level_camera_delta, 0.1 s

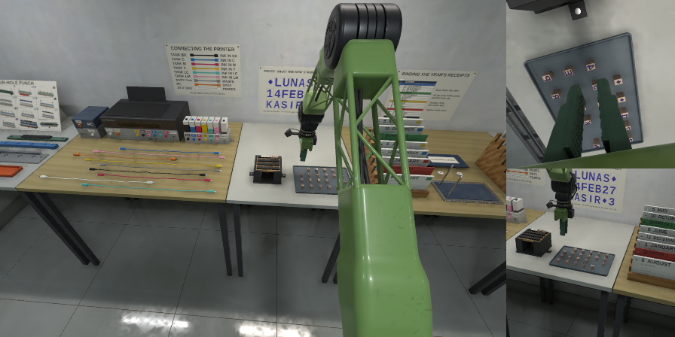R 228 687 882, -1 100 0, 7 0 100, 17. Base. Camera 794, 0 64 77, 100 0 0

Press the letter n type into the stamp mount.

R551512486500500500500
